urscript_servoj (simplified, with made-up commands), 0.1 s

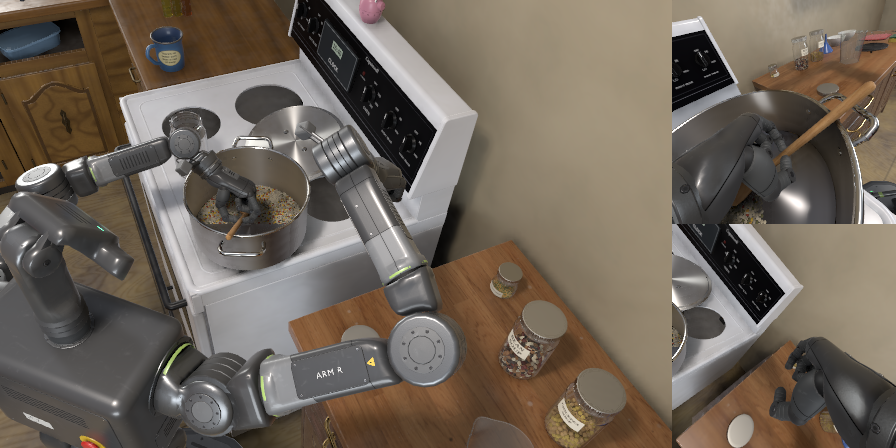R joints 148 60 -111 108 -91 96 -114, 425 -329 340, 0 0 -100, 91 -42 0, 17, tips 17 24 107, 17 70 108, 6 44 74, -10 40 66, -22 39 60. L joints 76 24 -70 79 110 -66 -17, 472 -31 99, -37 -26 -89, -35 93 -12, 0, tips 19 -35 106, 20 -55 108, 6 -45 63, -10 -43 56, -22 -42 50. Torso joints 315. Camera -290 -473 1112, 63 18 -76, 34 -94 6
right: servoj([2.5828, 1.0443, -1.9384, 1.8804, -1.5826, 1.6695, -1.9952])
right: rq_move(209)
right: set_thumb([0.017, 0.024, 0.107])
right: set_index([0.017, 0.070, 0.108])
right: set_middle([0.006, 0.044, 0.074])
right: set_ring([-0.010, 0.040, 0.066])
right: set_little([-0.022, 0.039, 0.060])
left: servoj([1.3270, 0.4212, -1.2150, 1.3747, 1.9262, -1.1454, -0.2895])
left: rq_move(254)
left: set_thumb([0.019, -0.035, 0.106])
left: set_index([0.020, -0.055, 0.108])
left: set_middle([0.006, -0.045, 0.063])
left: set_ring([-0.010, -0.043, 0.056])
left: set_little([-0.022, -0.042, 0.050])
set_torso([0.315])

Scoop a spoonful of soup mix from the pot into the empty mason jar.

right: servoj([2.5826, 1.0439, -1.9383, 1.8794, -1.5824, 1.6693, -1.9957])
right: rq_move(210)
right: set_little([-0.021, 0.039, 0.060])
left: servoj([1.3283, 0.3980, -1.2130, 1.3023, 1.8967, -1.1485, -0.3658])
left: rq_move(255)
left: set_thumb([0.020, -0.043, 0.102])
left: set_index([0.021, -0.047, 0.104])
left: set_ring([-0.011, -0.042, 0.056])
